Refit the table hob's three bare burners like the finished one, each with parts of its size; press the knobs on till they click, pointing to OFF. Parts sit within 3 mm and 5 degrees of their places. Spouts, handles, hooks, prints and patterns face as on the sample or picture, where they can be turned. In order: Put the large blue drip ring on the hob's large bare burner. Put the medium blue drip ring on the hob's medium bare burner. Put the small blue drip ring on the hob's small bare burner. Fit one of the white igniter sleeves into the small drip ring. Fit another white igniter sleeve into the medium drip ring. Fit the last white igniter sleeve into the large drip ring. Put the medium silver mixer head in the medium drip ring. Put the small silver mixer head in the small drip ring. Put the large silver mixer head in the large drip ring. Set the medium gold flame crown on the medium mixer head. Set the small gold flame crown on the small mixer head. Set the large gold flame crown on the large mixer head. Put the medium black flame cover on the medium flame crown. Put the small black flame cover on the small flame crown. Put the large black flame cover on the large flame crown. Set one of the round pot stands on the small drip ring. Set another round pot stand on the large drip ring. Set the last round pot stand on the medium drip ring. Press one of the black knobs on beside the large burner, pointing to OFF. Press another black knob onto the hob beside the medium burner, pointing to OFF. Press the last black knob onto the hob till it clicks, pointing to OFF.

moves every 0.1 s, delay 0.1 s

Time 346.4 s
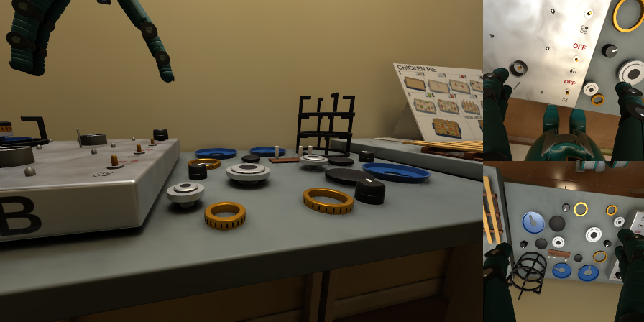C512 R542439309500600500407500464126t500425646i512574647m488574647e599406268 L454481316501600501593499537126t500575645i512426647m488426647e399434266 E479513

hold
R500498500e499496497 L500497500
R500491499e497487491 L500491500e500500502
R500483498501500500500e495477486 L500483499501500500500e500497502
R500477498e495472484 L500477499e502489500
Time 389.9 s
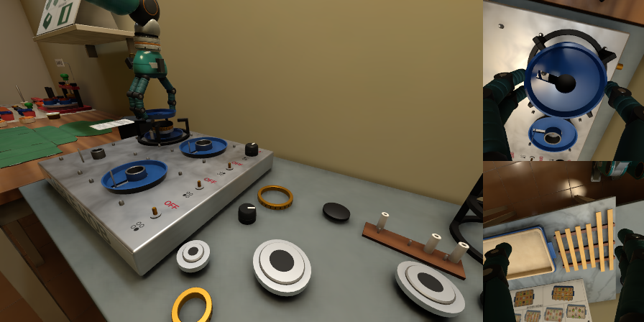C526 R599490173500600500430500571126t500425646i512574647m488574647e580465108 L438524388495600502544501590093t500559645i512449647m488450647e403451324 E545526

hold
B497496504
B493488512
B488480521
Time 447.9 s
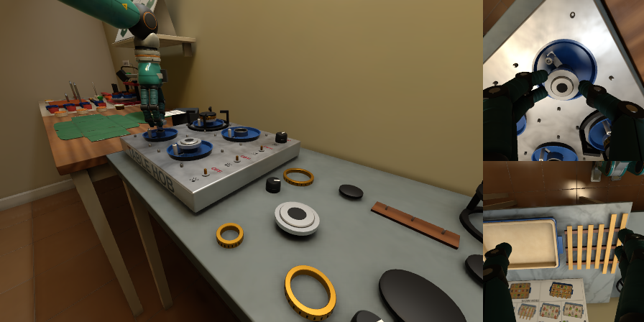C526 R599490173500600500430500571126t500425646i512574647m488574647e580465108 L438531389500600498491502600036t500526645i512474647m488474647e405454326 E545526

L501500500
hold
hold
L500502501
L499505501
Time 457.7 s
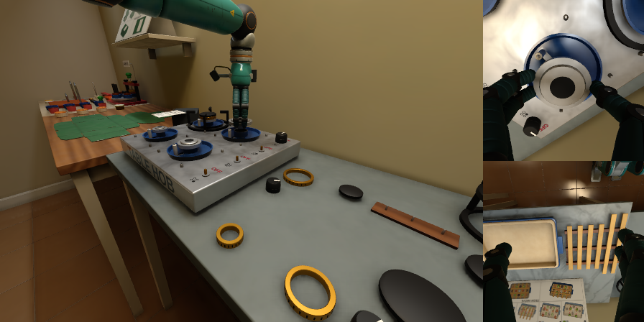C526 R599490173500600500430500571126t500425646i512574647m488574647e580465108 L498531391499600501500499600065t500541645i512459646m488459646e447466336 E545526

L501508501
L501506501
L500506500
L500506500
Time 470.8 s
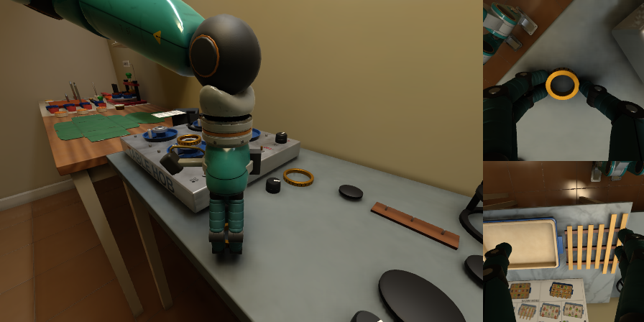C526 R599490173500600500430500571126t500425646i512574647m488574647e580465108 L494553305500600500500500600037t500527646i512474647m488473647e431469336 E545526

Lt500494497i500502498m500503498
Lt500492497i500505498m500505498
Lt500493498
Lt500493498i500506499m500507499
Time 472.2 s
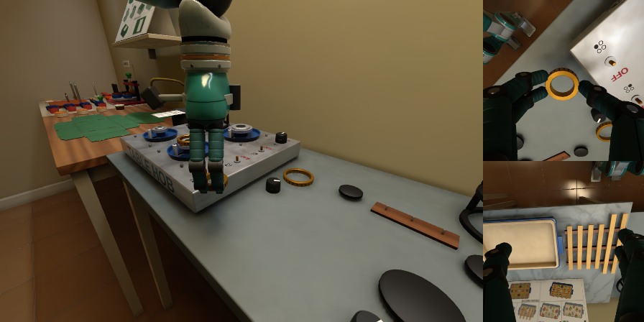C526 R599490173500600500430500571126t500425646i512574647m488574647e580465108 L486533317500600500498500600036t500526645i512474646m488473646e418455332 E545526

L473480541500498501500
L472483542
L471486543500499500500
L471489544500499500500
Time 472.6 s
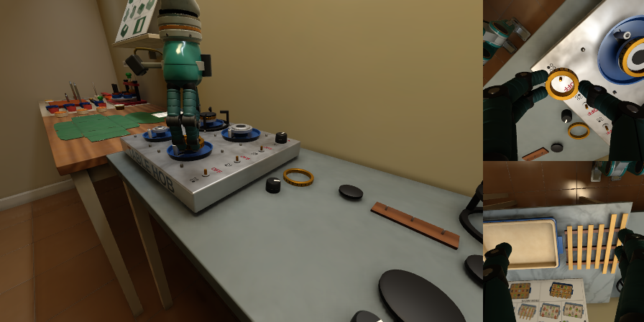C526 R599490173500600500430500571126t500425646i512574647m488574647e580465108 L474524335500600499496501600036t500526645i512474646m488473646e404448324 E545526

L471492544
L471496544500499501500
L470500544
L470503544500499500500
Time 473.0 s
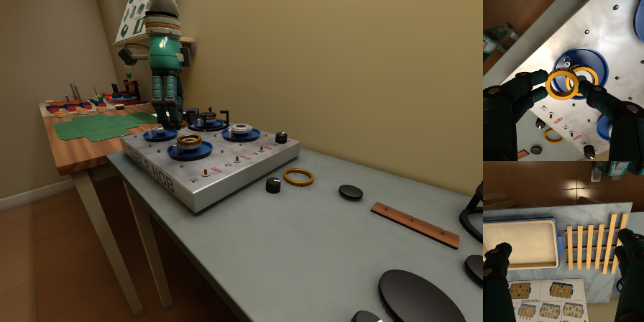C526 R599490173500600501430500571126t500425646i512574647m488574647e580465108 L461522354499600498495501600036t500526645i512474646m488473646e399446320 E545526

L470504545
L471504545501499500500
L471506544501499501500
L472508542501499501500e511507510
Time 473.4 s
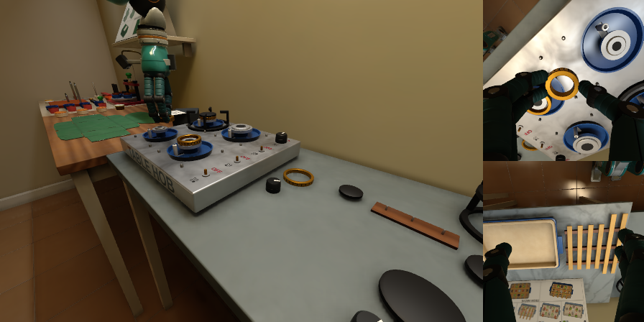C526 R599490173500600501430500571126t500425646i512574647m488574647e580465108 L448523374500600498493502600036t500526645i512474646m488473646e399448321 E545526

L474511539e514509511
L481515529501499500500
L488520517
L494512508500499501500
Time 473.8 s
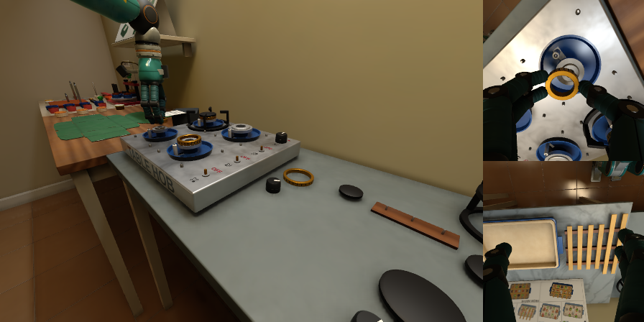C526 R599490173500600500430500571126t500425646i512574647m488574647e580465108 L439529388499600498492502600036t500526645i512474646m488473646e404452325 E545526

hold
hold
L500500500501500500500
hold
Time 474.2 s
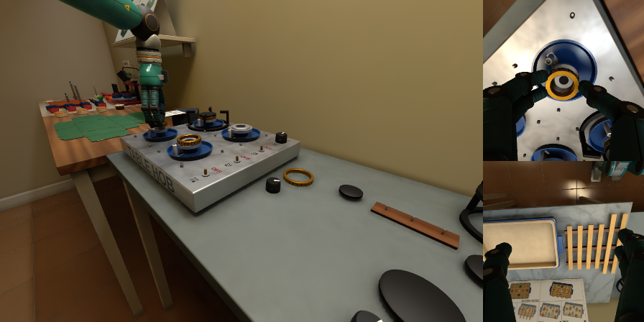C526 R599490173500600501430500571126t500425646i512574647m488574647e580465108 L438531389498600498491502600036t500526645i512474646m488473646e406454326 E545526

hold
L499501500501500499500
L498502501501500498500
L498503500
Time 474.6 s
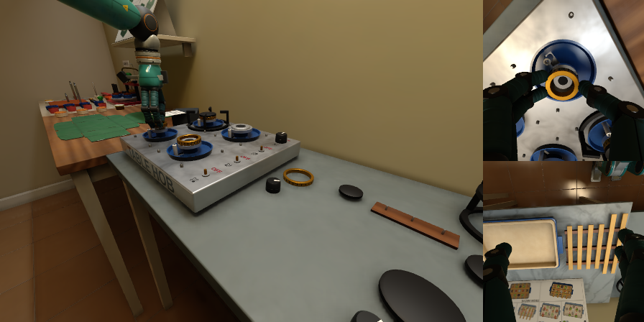C526 R599490173500600500430500571126t500425646i512574647m488574647e580465108 L437532389499600499492501600036t500526645i512474646m488473646e405453326 E545526

L499504500
L500504500
L500503500
L500502500
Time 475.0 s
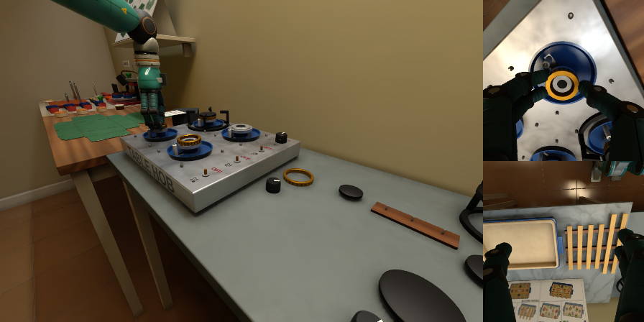C526 R599490173500600500430500571126t500425646i512574647m488574647e580465108 L437533390500600500491500600036t500526645i512474646m488473646e405454326 E545526

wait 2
L500500500t500496499i500503499m500503499
Lt500501500i500501500m500501500
L500499500t500501500i500498500m500498500
L500498500t500502500i500497500m500497500
L500495500t500503500i500496500m500496500
L501491499t500508500i500492500m500492500
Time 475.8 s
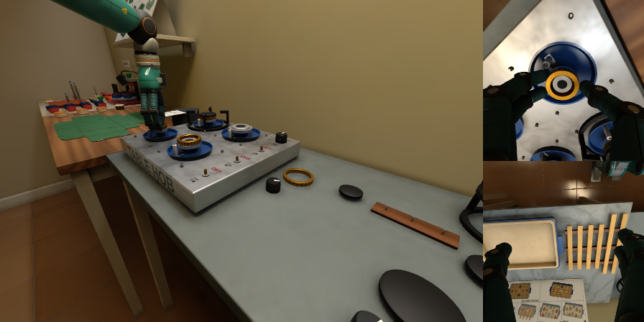C526 R599490173500600500430500571126t500425646i512574647m488574647e580465108 L437533390500600499492501600040t500528645i512472646m488471646e405454326 E545526

L506484495t500516500i500484500m500485500
L513479490500501499500t500521500i500480500m500481500
L524480481500502500500m500485500
L534486472500502500500t500509500i500491500
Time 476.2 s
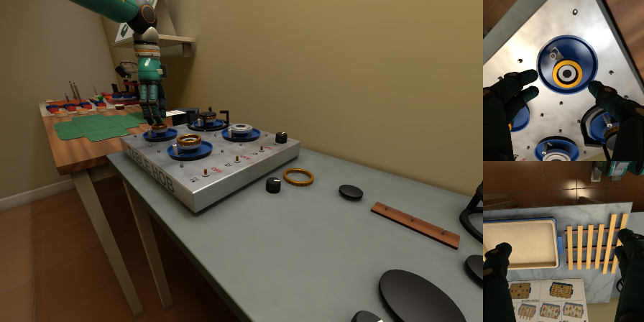C526 R599490173500600500430500571126t500425646i512574647m488574647e580465108 L440527387501600500492500600069t500543645i512458647m488458647e403451324 E545526

L541491468500502500500
L544494469500502500500
L546496471499502500500
L547497472499502500500
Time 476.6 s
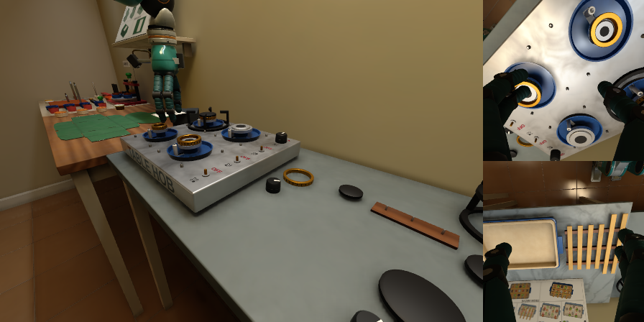C526 R599490173500600500430500571126t500425646i512574647m488574647e580465108 L456522375500600500495500600086t500552645i512449647m488449646e403449324 E545526

L548499474500503500500e521501511
L549502476
L550505478500502500500
L550508480500502500500
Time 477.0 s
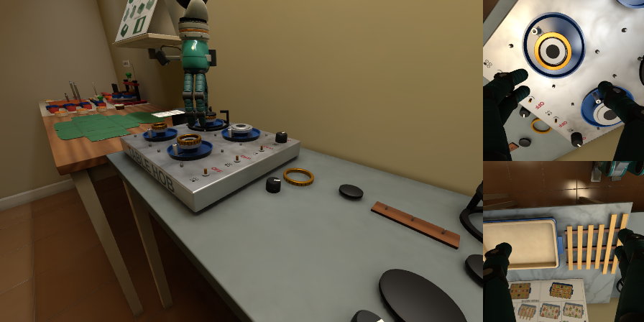C526 R599490173500600500430500571126t500425646i512574647m488574647e580465109 L477521363500600500498500600086t500552645i512449647m488449646e412450329 E545526

L551510483500502500500
L551511485500502500500
L552513487500503500500
L552514489
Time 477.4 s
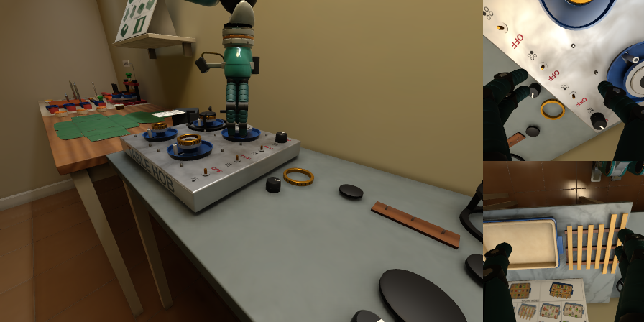C526 R599490173500600500430500571126t500425646i512574647m488574647e580465108 L499526355500600500501500600086t500552645i512449647m488449646e429455335 E545526

L551516491500502499500
L549519493500502499500
L543526495500503500500
L535532496
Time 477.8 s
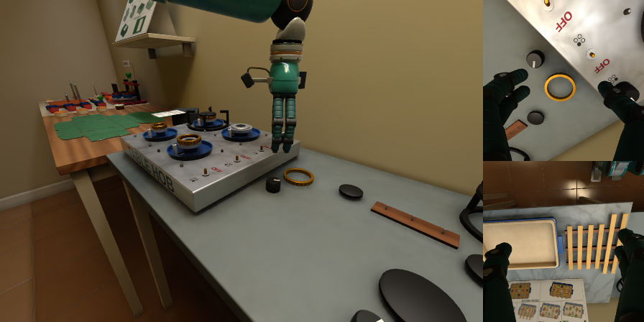C526 R599490173500600500430500571126t500425646i512574647m488574647e580465108 L522533351500600499505501600086t500552645i512449647m488449646e449462336 E545526

L522534498501502500500e525516495
L510529499501502499500
L503516500
L500506500
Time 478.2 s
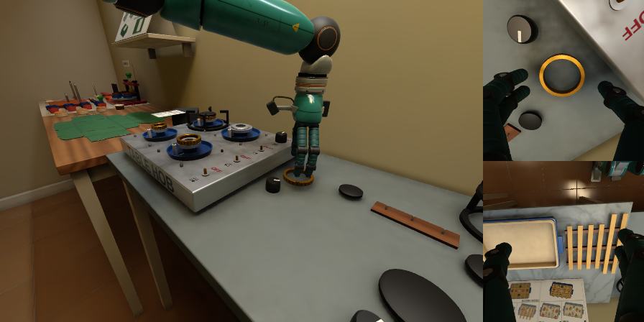C526 R599490173500600500430500571126t500425646i512574647m488574647e580465108 L532546350500600500508500600086t500552645i512449647m488449646e462470334 E545526

hold
L500500500
L500501500t500497500i500503500m500503500
L501507500t500494500
L502513500t500497500
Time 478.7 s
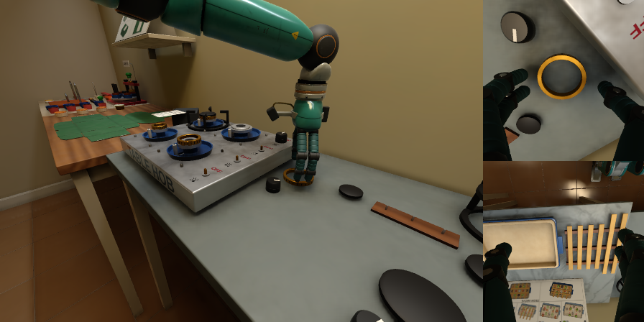C526 R599490173500600500430500571126t500425646i512574647m488574647e580465108 L532548350500600500508500600085t500552645i512449647m488450646e462471334 E545526

L501513500t500497500m500502500
L501509500t500495500i500504500m500504500
L500505500t500501500i500502500m500502500
Li500499500m500499500
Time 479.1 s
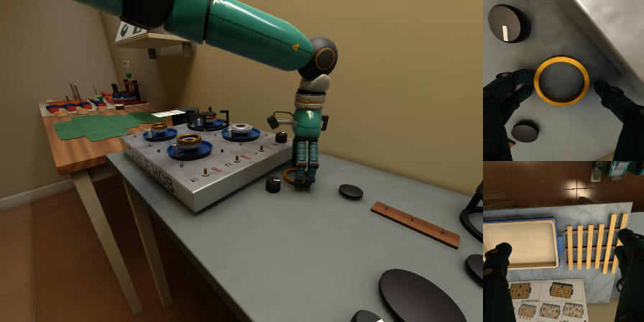C526 R599490173500600500430500571126t500425646i512574647m488574647e580465108 L533552350500600500508500600077t500547645i512452647m488453646e463473334 E545526

Li500499500
Li500499500
Lt500496500i500504500m500505500
Lt500487500i500512500m500512500
L499500500i500512500m500512500
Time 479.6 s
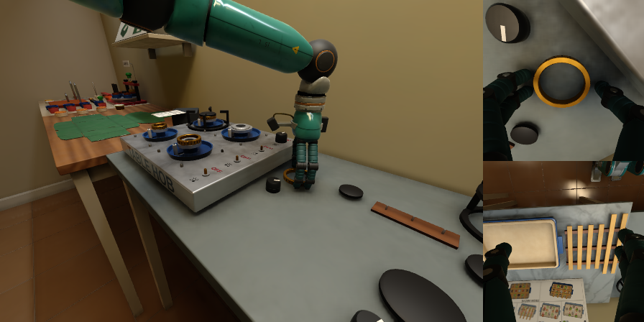C526 R599490173500600500430500571126t500425646i512574647m488574647e580465108 L533553350500600500508500600075t500547645i512454647m488455646e463474334 E545526

Lt500494500i500506500m500501500
Lt500499500i500500499m500501500
L500500501t500495500i500503500m500504500
Lt500492499i500505499m500506499
Li500506500
Lt500491499i500508499m500508499
Lt500491499m500509500
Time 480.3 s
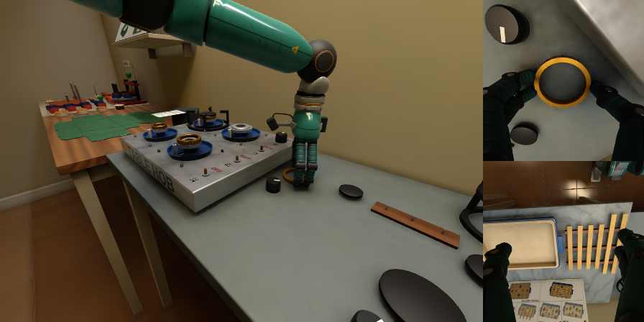C526 R599490173500600500430500571126t500425646i512574647m488574647e580465108 L533553350500600500508500600065t500541645i512459646m488460647e463474334 E545526

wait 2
L499485501
L496469503500501500500
L491457507500502500500
L484454512
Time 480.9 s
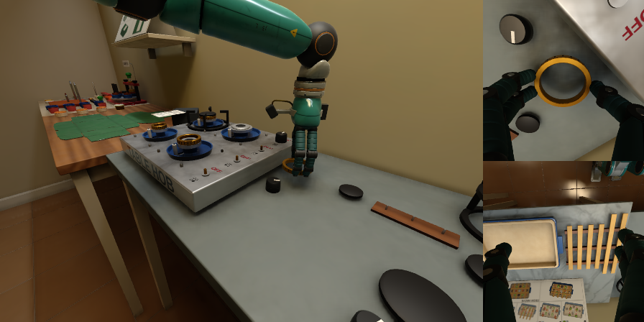C526 R599490173500600500430500571126t500425646i512574647m488574647e580465108 L531544351500600500509500600065t500541645i512459646m488460647e461470335 E545526

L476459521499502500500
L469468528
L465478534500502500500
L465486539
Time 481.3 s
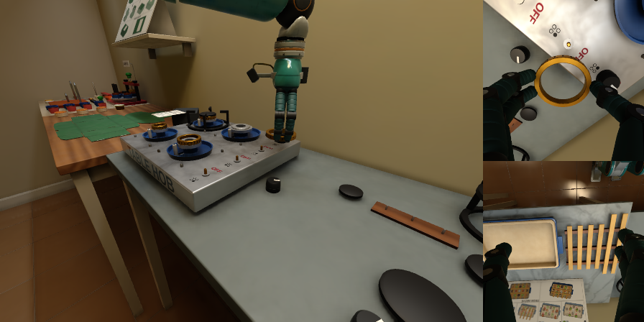C526 R599490173500600500430500571126t500425646i512574647m488574647e580465108 L520528361501600500512500599065t500541645i512459646m488460647e452461336 E545526

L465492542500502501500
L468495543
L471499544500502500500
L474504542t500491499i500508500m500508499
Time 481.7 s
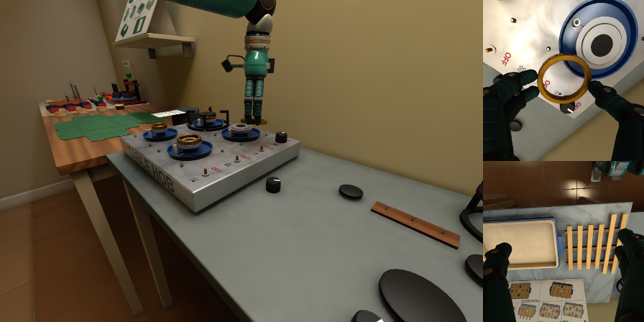C526 R599490173500600500430500571126t500425646i512574647m488574647e580465108 L506525379500600500515500599055t500536645i512463646m488464647e445460336 E545526

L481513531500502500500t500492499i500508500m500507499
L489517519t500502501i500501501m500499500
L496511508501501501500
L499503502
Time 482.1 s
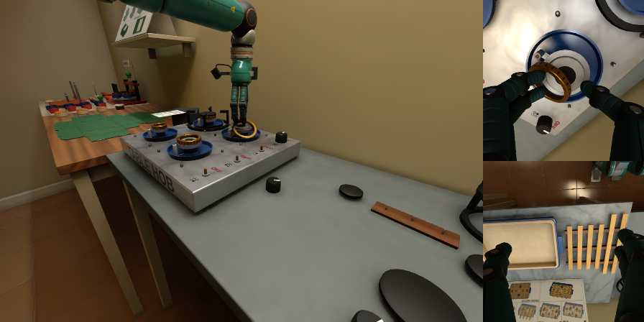C526 R599490173500600500430500571126t500425646i512574647m488574647e580465108 L498530391500600499517501599045t500531645i512469646m488469646e448464336 E545526

L501500500501500500500i500498500
Li500499500
L500500500500500500500t500502500i500498500m500498500
L500496500t500510500i500490500m500490500
L500490500t500518500i500482500m500482500
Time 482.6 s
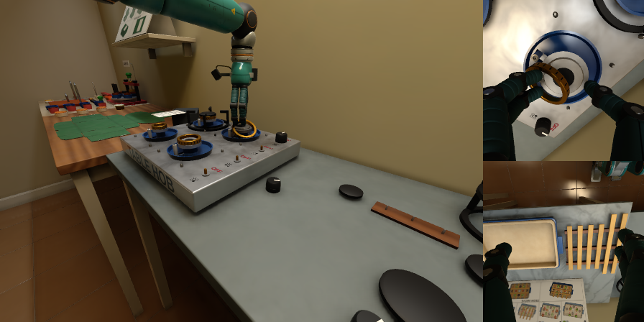C526 R599490173500600500430500571126t500425646i512574647m488574647e580465108 L498530391500600500517500599051t500535645i512467647m488467646e448465336 E545526

L502489496502506502500
L504493491504515506500
L505497488505521508500
L506499486506524509500
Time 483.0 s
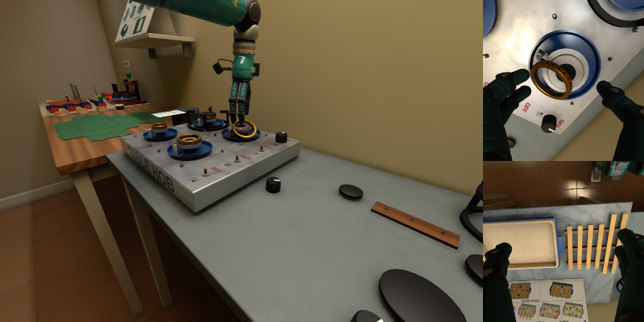C526 R599490173500600500430500571126t500425646i512574647m488574647e580465108 L499527390496600503527498596084t500551646i512450647m488450646e448462336 E545526

L505501485506525510500
L505502485506525510500
L505502488506525509500
L504503492506525509500
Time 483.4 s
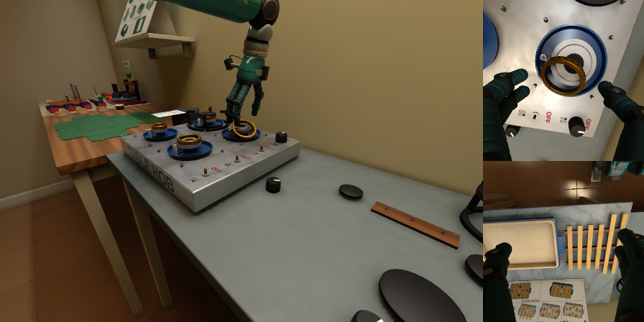C526 R599490173500600500430500571126t500425646i512574647m488574647e580465108 L501527384485598516561496579086t500552645i512449647m488449646e446460336 E545526

L501504496507524509500
L500505498507524509500
L500505499506525510500
L500505498506525510500
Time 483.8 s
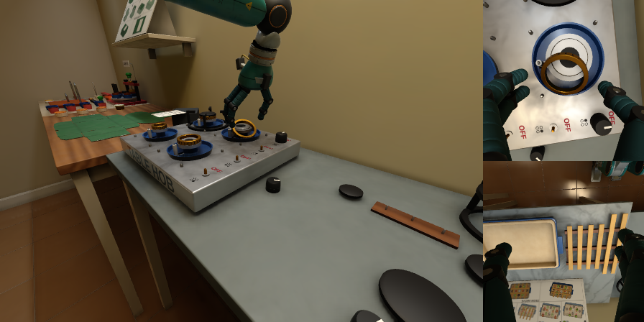C526 R599490173500600500430500571126t500425646i512574647m488574647e580465108 L502528382481593532586500552086t500552645i512449647m488449646e445459336 E545526

L500504499505520508500
L500503500503514505500
L500501500502508503500
hold
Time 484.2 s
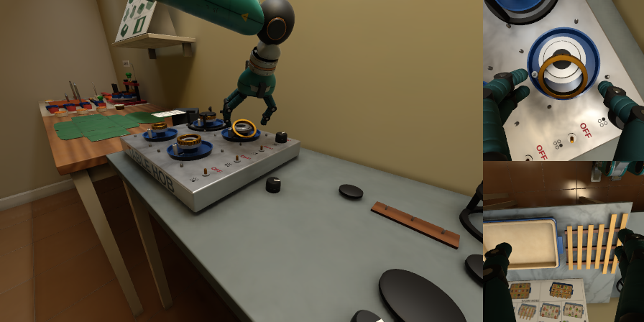C526 R599490173500600500430500571126t500425646i512574647m488574647e580465108 L502530382482588545597508524086t500552645i512449647m488449646e444459336 E545526

hold
L500504500503501501500
L499508501505503501500
L499510502503503501500
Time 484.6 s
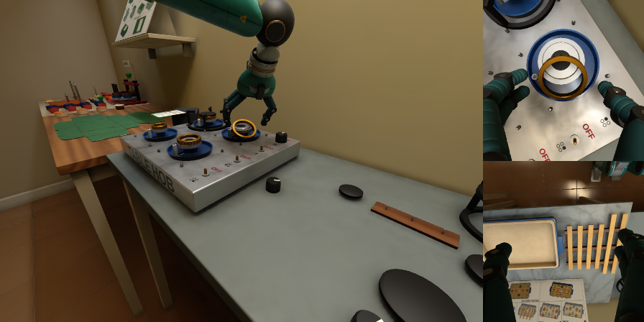C526 R599490173500600500430500571126t500425646i512574647m488574647e580465108 L502530382482586548597509521086t500552645i512449647m488449646e443459336 E545526

L498508504
L499507504
L499505504
hold
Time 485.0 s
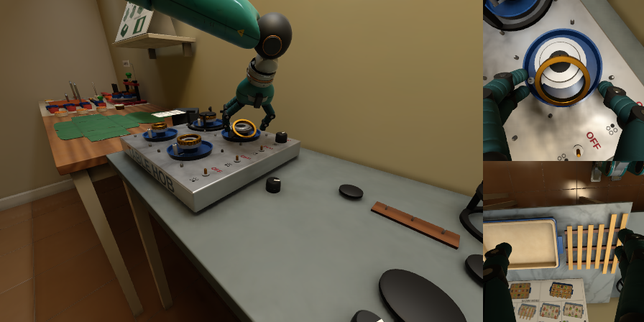C526 R599490173500600500430500571126t500425646i512574647m488574647e580465108 L502534383482584551598509519086t500552645i512449647m488449646e443461336 E545526

hold
hold
L500501500t500489500i500508500m500509500
Lt500485500i500512500m500513500
Lt500488500i500512500m500513500
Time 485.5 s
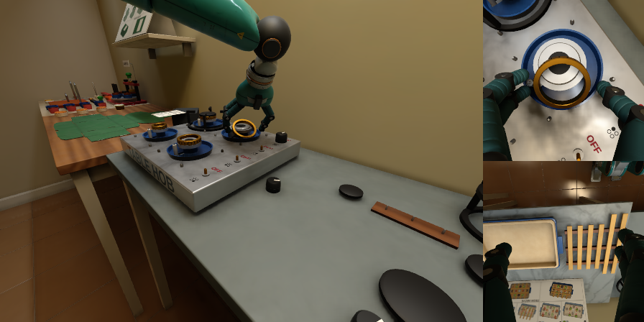C526 R599490173500600500430500571126t500425646i512574647m488574647e580465108 L501535384482584551598509519077t500547646i512453647m488453646e443461336 E545526

Li500512500m500501500
Lt500506500i500501500m500501500
L501500500t500501500i500503500m500504500
Lt500494499i500505499m500508500
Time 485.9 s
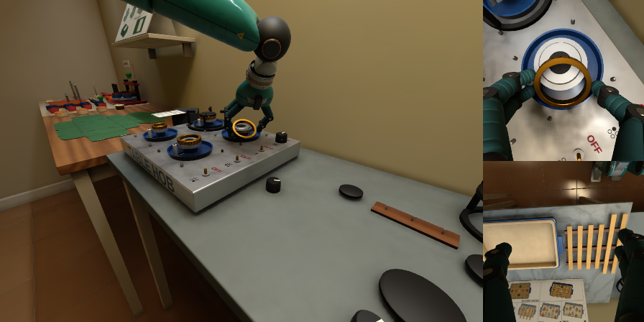C526 R599490173500600500430500571126t500425646i512574647m488574647e580465108 L501535384482584551598509519069t500544646i512459647m488456646e444461337 E545526

Lt500493499i500507499
Lt500490499i500512499m500511499
Lt500489499i500512499m500511499
Li500512499
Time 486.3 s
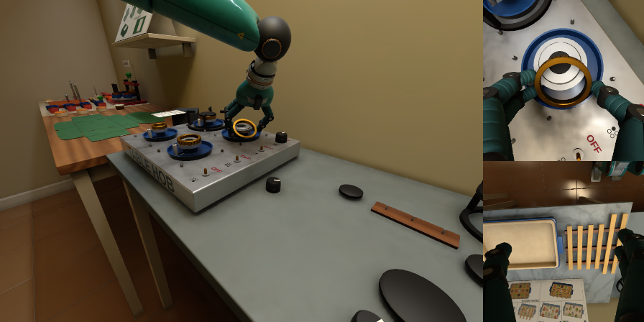C526 R599490173500600500430500571126t500425646i512574647m488574647e580465108 L501535383482584551598509519065t500542645i512460647m488460646e444461337 E545526

hold
Lm500509499
L500498500
L500495501
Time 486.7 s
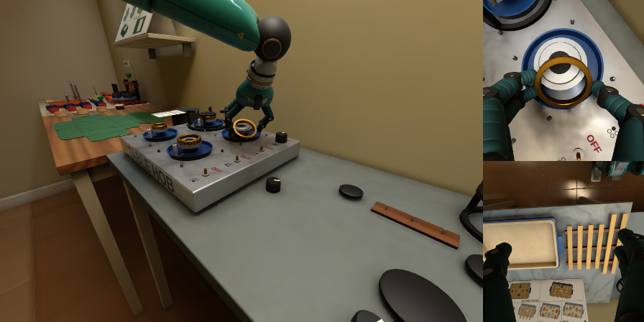C526 R599490173500600500430500571126t500425646i512574647m488574647e580465108 L501535383482584551598510519065t500542645i512461647m488461646e444461337 E545526

L499491502495501498500
L498489504489501497500
L497490506486501495500
L497493507484501494500
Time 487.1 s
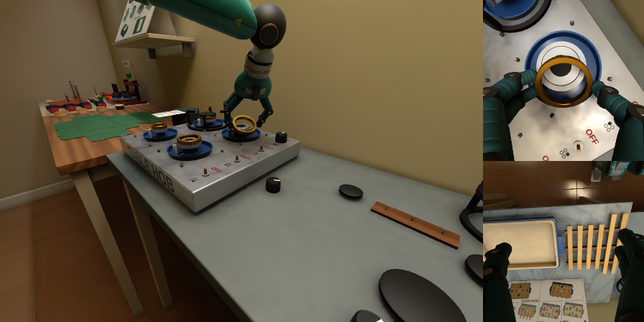C526 R599490173500600500430500571126t500425646i512574647m488574647e580465108 L501531384485590542598508517065t500543645i512461647m488461646e442459336 E545526

L496496509482501494500
L496499511482501495500
L496502512483501495500
L496502512484502495500
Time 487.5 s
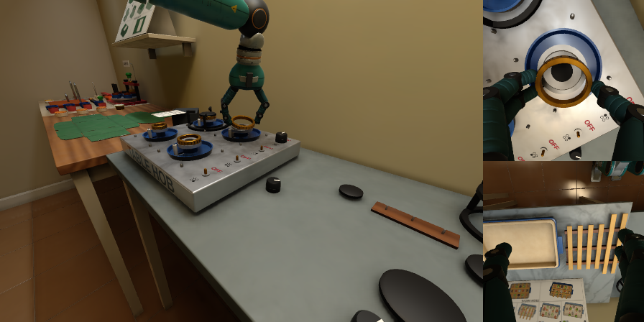C526 R599490173500600500430500571126t500425646i512574647m488574647e580465108 L499530388494598517599504514065t500543645i512461647m488461646e442460336 E545526

L496502509487501495500
L497502506492501497500
L498501503496501499500
L500499501499500500500
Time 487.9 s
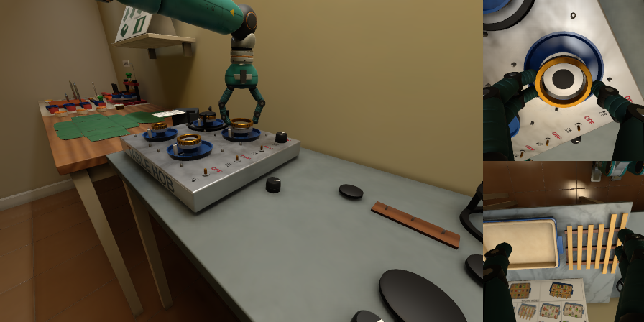C526 R599490173500600500430500571126t500425646i512574647m488574647e580465108 L498531391500600501599500511065t500543645i512461647m488461646e447464336 E545526

L500499500
hold
hold
L499501500500500498500
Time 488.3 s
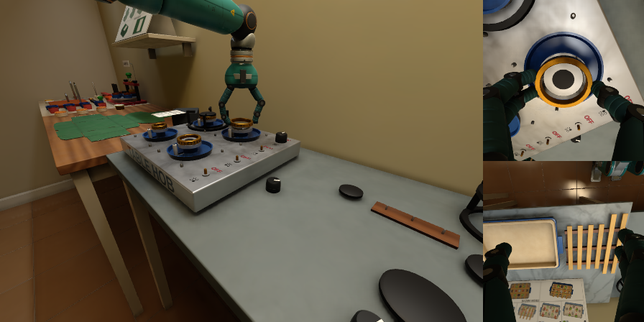C526 R599490173500600500430500571126t500425646i512574647m488574647e580465108 L498531391500600500599500512065t500543645i512461647m488461646e448464336 E545526

L499502500499500497500
L499503500
L500504500
L500504500
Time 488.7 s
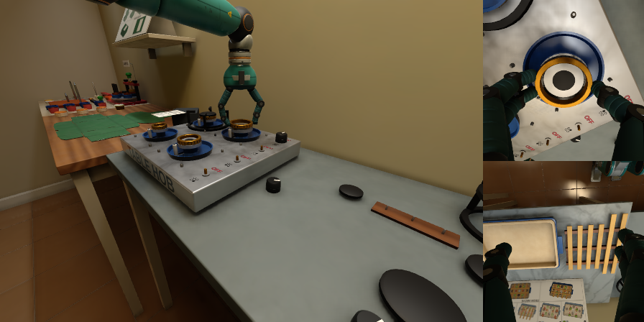C526 R599490173500600500430500571126t500425646i512574647m488574647e580465108 L498532391503600499599498512065t500543645i512461647m488461646e447465337 E545526

L500503500
L500502500
hold
hold
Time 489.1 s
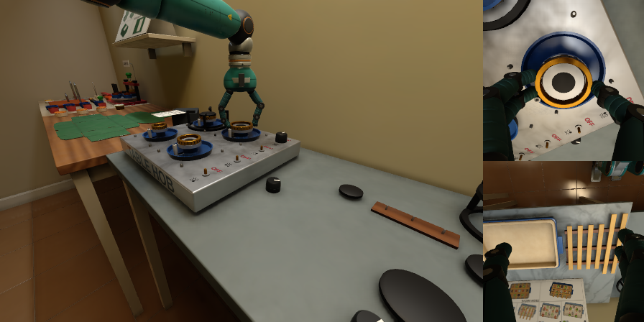C526 R599490173500600500430500571126t500425646i512574647m488574647e580465108 L498533391502600499599498512065t500543645i512461647m488461646e447466337 E545526

Lt500491499i500508499m500507499
L500499500t500497500i500503500m500502500
Lt500501500i500499500m500499500
L500498500t500502500i500498500m500498500
L500495500t500503500i500497500m500497500
L500490500t500504500i500496500m500496500
L501480499500501500500i500494500m500494500
L502472496
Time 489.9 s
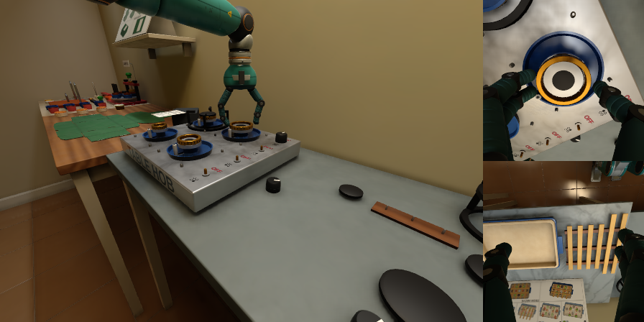C526 R599490173500600500430500571126t500425646i512574647m488574647e580465108 L498531391503600499599498512072t500546646i512458647m488458646e446465337 E545526

L507472488500502500500
L512477478500503500500i500499500m500499500e493483499
L518485466500503500500
L523492456500503500500
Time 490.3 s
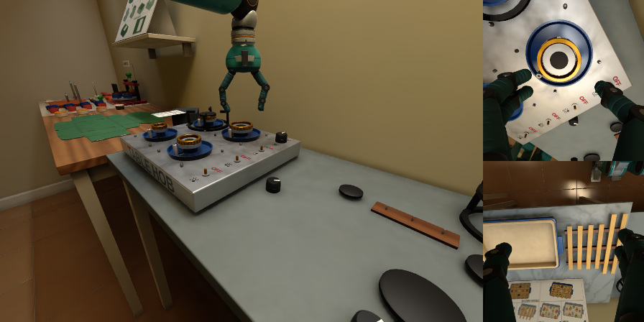C526 R599490173500600500430500571126t500425646i512574647m488574647e580465108 L501520386503600500600498509078t500548646i512453647m488453646e444458336 E545526

L525498452
L525499452499502500500
L524500452499503501500
L523501451500503501500
